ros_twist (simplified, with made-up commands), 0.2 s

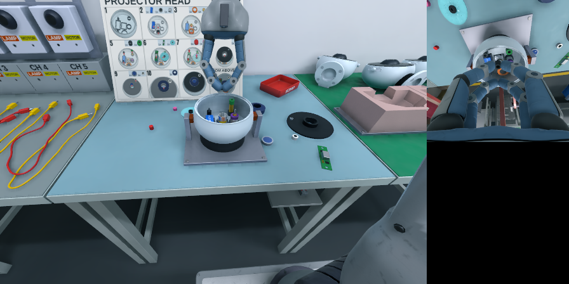R 691 138 903, -27 4 -96, -16 -99 1, 7, tips 18 -11 147, 18 12 147, -18 7 145, -18 -7 145. Base. Head -4 43. Camera 317 184 1071, 73 -5 -68, -7 -100 0

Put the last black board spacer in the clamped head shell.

twist: {linear: {x: -0.162, y: 0.099, z: -0.009}, angular: {x: -0.01, y: -0.01, z: -1.41}}
gripper: {position: 0.000}
thumb: {thumb_x: 0.000, thumb_y: 0.000, thumb_z: 0.000}
index: {index_x: 0.000, index_y: 0.000, index_z: 0.000}
middle: {middle_x: 0.000, middle_y: 0.000, middle_z: 0.000}
ring: {ring_x: 0.000, ring_y: 0.000, ring_z: 0.000}
cmd_vel: {linear: {x: 0.000, y: 0.000}, angular: {z: 0.00}}
head: {pan: 0.00, tilt: 0.00}
